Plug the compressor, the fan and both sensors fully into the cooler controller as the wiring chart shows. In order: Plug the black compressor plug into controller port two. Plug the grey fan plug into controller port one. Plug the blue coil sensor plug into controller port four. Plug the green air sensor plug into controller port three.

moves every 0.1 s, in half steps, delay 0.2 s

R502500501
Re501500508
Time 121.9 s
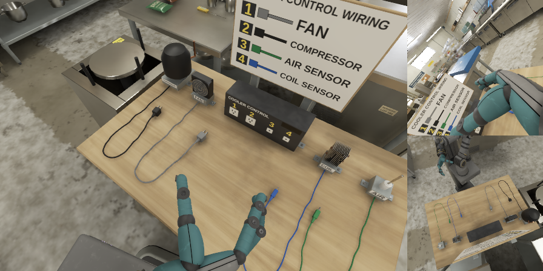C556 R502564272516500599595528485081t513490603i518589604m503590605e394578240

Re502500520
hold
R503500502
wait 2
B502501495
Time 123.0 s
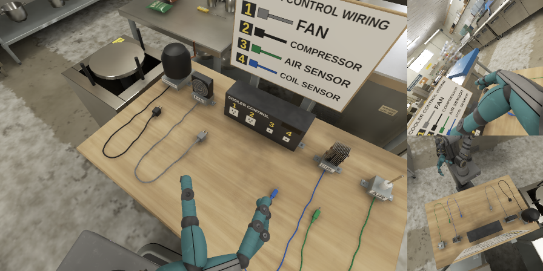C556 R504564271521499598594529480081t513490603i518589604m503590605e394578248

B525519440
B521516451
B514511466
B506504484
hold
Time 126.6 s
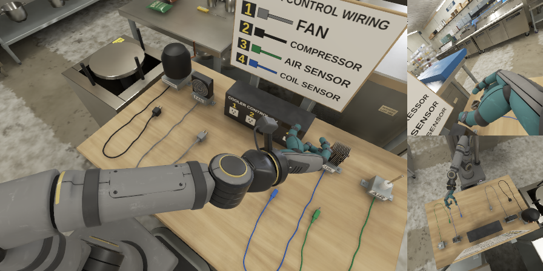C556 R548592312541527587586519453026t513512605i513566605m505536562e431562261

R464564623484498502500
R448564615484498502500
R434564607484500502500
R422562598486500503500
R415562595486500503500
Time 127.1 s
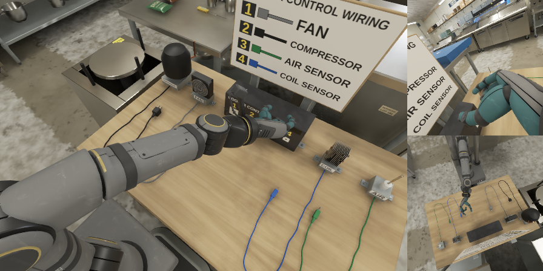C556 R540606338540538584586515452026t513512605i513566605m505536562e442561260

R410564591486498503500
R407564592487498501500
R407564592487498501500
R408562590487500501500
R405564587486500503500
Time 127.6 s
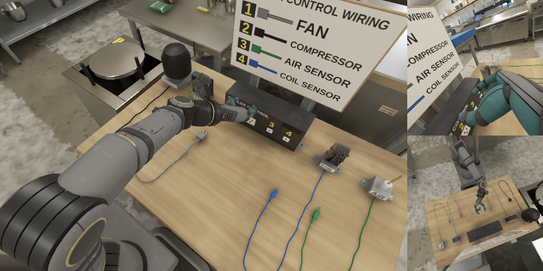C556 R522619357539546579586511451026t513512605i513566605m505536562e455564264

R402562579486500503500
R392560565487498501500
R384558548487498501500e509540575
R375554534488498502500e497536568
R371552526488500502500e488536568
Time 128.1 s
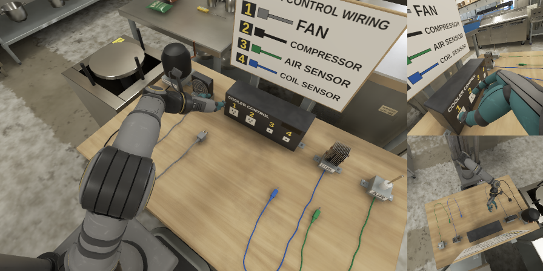C556 R502632374538555575586507450026t513512605i513566605m505536562e467573279

R367552520488500502500e477536568
R367552520488500502500e469540572
R368552518488498502500e463544571
R368552518488498502500
R366552518488498502500
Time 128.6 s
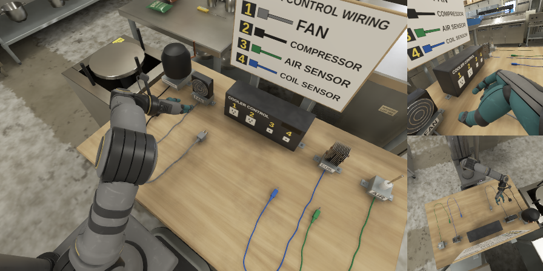C556 R474643379537561570587504450026t513512605i513566605m505536562e464580293

R368552518488500502500
R372550518490500503500
R380548515490500503500
R402536513493498501500
R430526509
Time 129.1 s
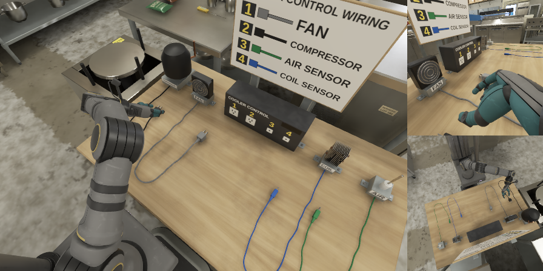C556 R447654384537567565587501450026t513512605i513566605m505536562e453591308

R462514504497498501500
hold
hold
R500500500500500500500
hold
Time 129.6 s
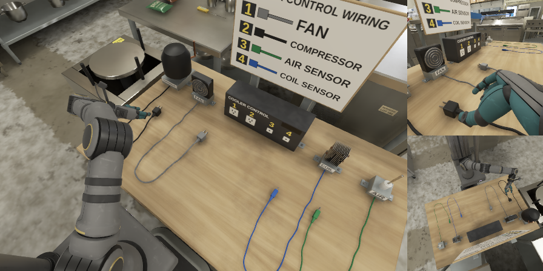C556 R435659385536569563587500451026t513512605i513566605m505536562e444598314

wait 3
R503498499
R504498500
hold
hold
R503498499
hold
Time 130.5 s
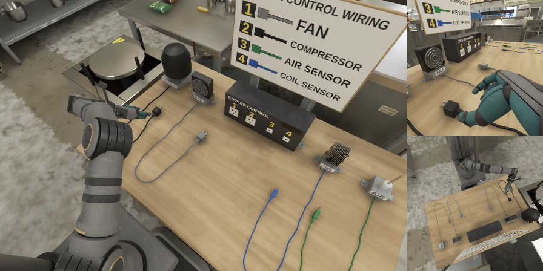C556 R435659385536569563587500451026t513512605i513566605m505536562e444599314

hold
R508508507
R515520517
R526538532
R532550543
R535556546
R531554542t500503500i500497500
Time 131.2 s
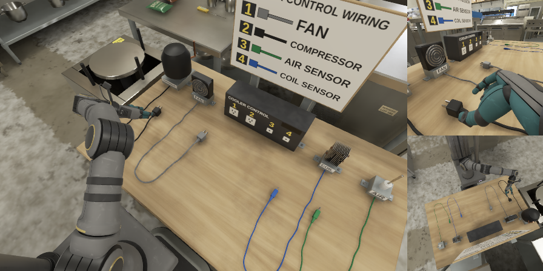C556 R438663388536569563587500451026t513512605i513566605m505536562e444601315

R524542531t500505500i500495500
R516530519t500505500
R509516510t500505500i500495500
Rt500505500i500495500
Rt500504500
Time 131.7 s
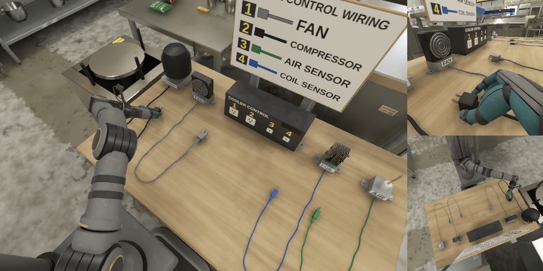C556 R443672396536569563587500451020t513517605i513561605m505536562e442610318

Rt500504500i500495500
Rt500505500i500495500
Rt500501500i500499500
Rt500507498i500494498m500500499
Rt501513496i502488496m500500497
Rt501516495i502485495
Rm500500497
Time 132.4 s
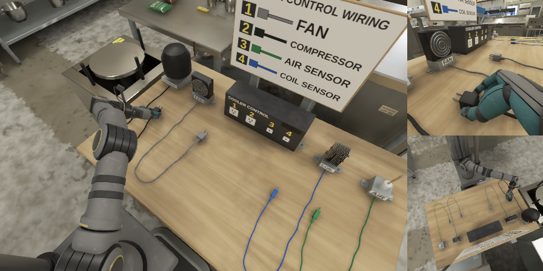C556 R443673396536569563587500451013t513521605i513557605m505536562e442611318

Rt501515496i502485496m500500497
Ri502485495
R503494499m500500497
R505486498
R518474492
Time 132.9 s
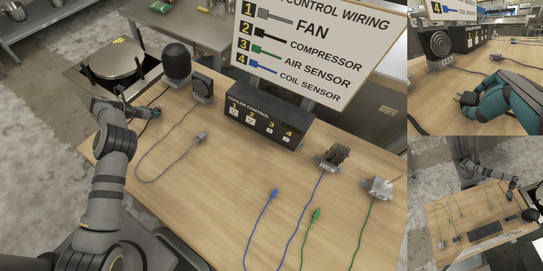C556 R443673396536569563587500451011t513522604i513556605m505537558e442611318

R539458483500502500500m500500498
R565452472
R589452460500504500500e572442466
R609464453500506500500m500501498
R623476446
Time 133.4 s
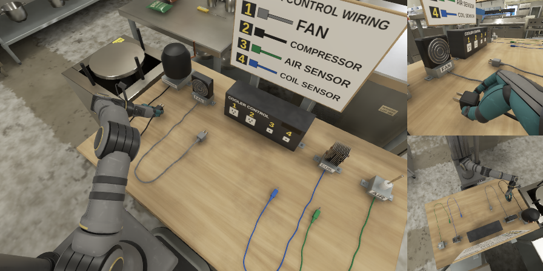C556 R448667394536569563587500450011t513522604i513555605m506537555e447605316

R629486441500506500500
R631494440500506500500
R633496441499508502500
R634498439
R634496439497506501500e554468440
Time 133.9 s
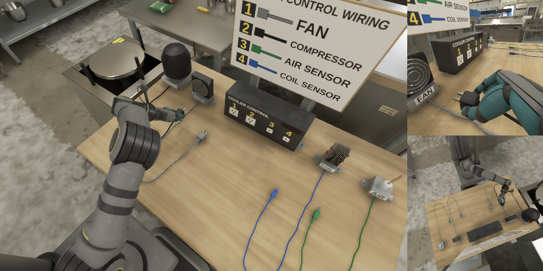C556 R472662383538569562585500447012t513522604i513555605m506538553e462593306

R634496439498506499500
R633496441500506500500
R633496441500506500500
R632498445500506500500
R626500453500506500500
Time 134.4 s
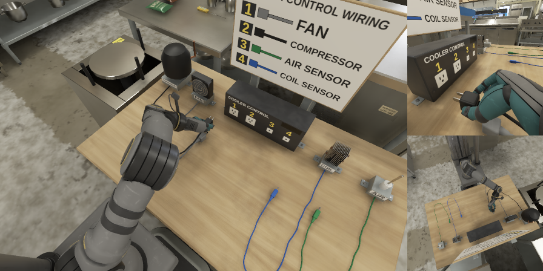C556 R500662371540569560583500444012t513522604i513555605m506538553e473587293

R612504473
R591508498500504500500
R565510515
R543510521
R523506518e513522510
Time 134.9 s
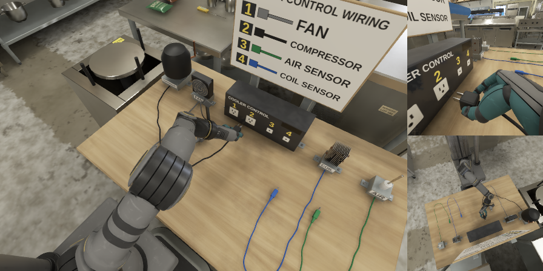C556 R525662363542569558581501441012t513522604i513555605m506538553e479586286

R511502511
hold
hold
hold
R506498507497498501500
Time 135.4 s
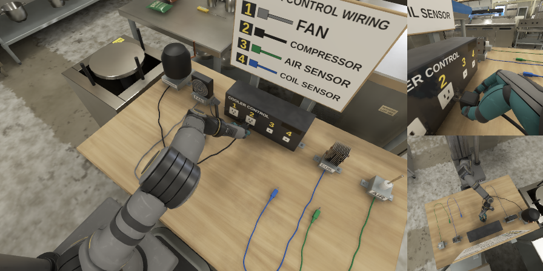C556 R530664366543569558580500440012t513522604i513555605m506538553e481590288

R511498515495498502500
R516498524
R517498526
R514498519
hold
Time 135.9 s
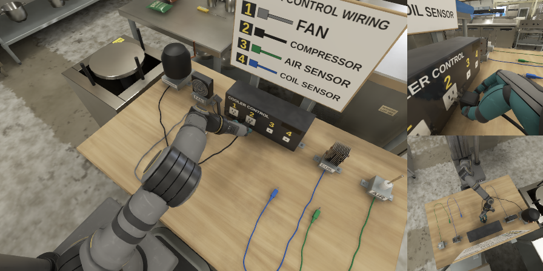C556 R532664369542571557581500441012t513522604i513555605m506538553e482591289

hold
hold
R504500506t502519494i503482494
R506500511t503529488i505473488m500500501
R510500517t504532486i506470486
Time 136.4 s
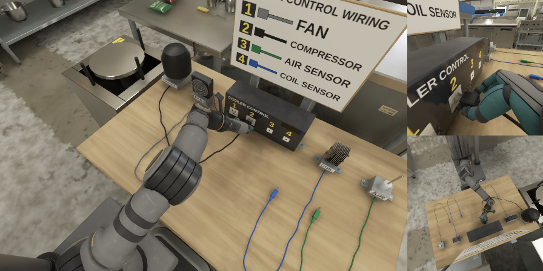C556 R533663370542571557581500441012t513522604i513555605m506538553e482593291

R512500520t504532486i506469485
R513500522
R513500522m500500499
R515500523
R515500523
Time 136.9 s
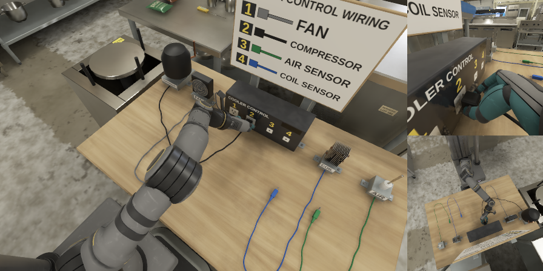C556 R535663372542571556580500441010t511524604i512556605m506538553e482595292

R513502522
R512500520
hold
R510502517
hold
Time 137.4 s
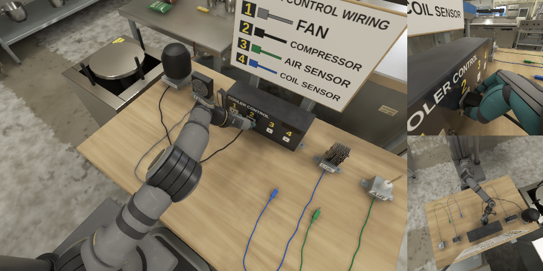C556 R536663374542572556580500440010t508524604i512556605m506538552e482597294

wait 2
R502502505
R496502499
R495502496
R495502496
R497502497
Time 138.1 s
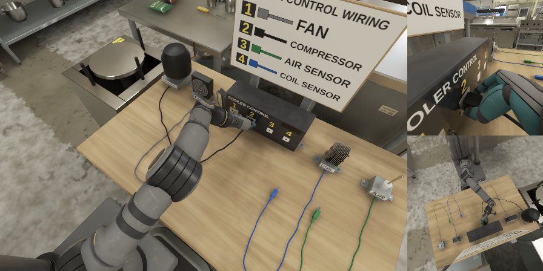C556 R536663374542571556580500441010t509524604i512556605m506538552e482597293

hold
hold
Rt505531486
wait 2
R498500499t504530487i505469485
R499500502t503523492i504476491
Rt501508498i501491498
Rt500499500i500501500
Rt501499500i501501500
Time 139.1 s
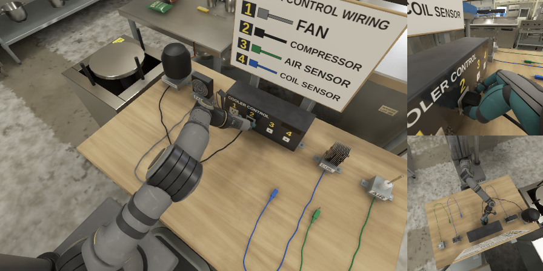C556 R535663374542571557581500441010t510524604i512556605m506538552e482596293

Rt500498500i500501500
Rt500498500i500501500
Rt500493500i500504500m500500502
Rt501491500i500508499m500499505
Rt502493500m500498506
Ri500502500m500499506
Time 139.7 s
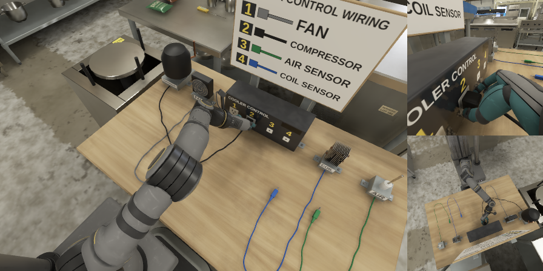C556 R535664374542571557581500441016t510520604i513561606m506538553e482596293

R501498498m500500505
R497492492
R491482486
R479468472
R464458462t501499501i500501500m500500501
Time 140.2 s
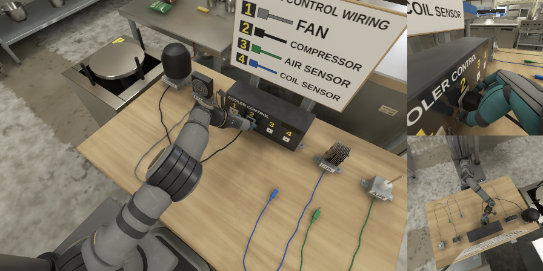C556 R535663374542571557581500441025t512513604i513565605m506536561e482596293

R441458455
R415466455499502502500
R389480460497506501500e467454480
R370492463497508501500
R361502466497508501500
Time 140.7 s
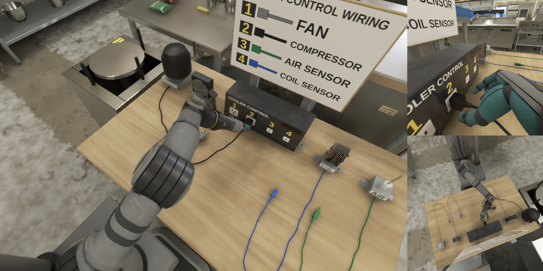C556 R526656367542571557581500441026t513512605i513566605m506536562e478585287

R361510466499508502500
R366524468
R376534470499506502500
R399536477497506501500
R427530484
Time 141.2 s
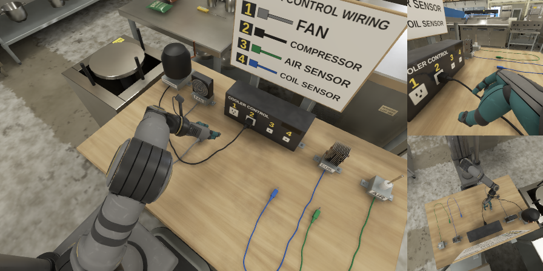C556 R501656360544571555578500437026t513512605i513566605m506536562e471579287

R461520491
R483510495
hold
hold
hold
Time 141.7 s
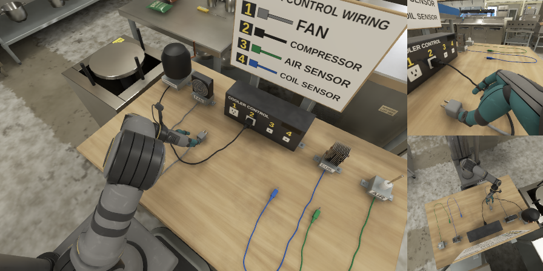C556 R484662356545572553576500435026t513512605i513566605m506536562e467581292

R509510510
R518524520500502500500
R528540533
R532548539t500504500i500497500
R530544533t500506500i500495500
R521534523i500495500
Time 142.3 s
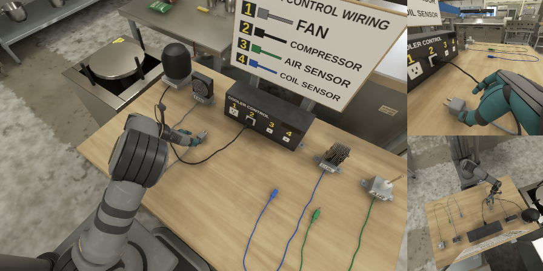C556 R486666359545572552576500434026t513512605i513566605m506536562e469585295

R510520513t500506500i500495500
R505510504t500506500i500495500
Ri500495500
Rt500506500i500494500
Rt500502499i500498499
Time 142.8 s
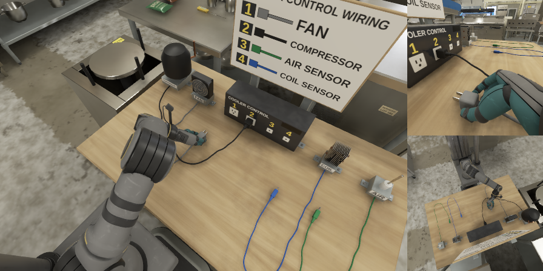C556 R490672364546572552575500434015t513520605i513559606m506536562e470591300

Rt500507498i501493498m500500499
Rt501513496i502487496m500500497
Rt501516495i502484495
Rm500500497
Rm500500497
hold
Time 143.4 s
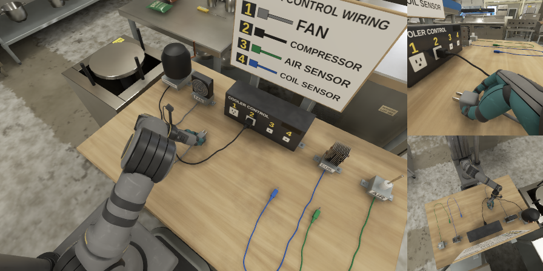C556 R490672364546572552575500434011t513523604i513556605m506536560e470591300

Rm500500497
R503494499
R503488499e507498494
R510474502m500500498
R521458506500496500500
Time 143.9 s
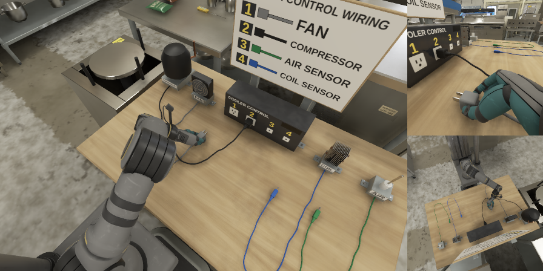C556 R490672364546572552575500434010t513523604i513556605m506536556e470591299

R542448513502494501500
R565448520502492501500m500501499
R585462530500490500500
R597478538500490500500
R592492545
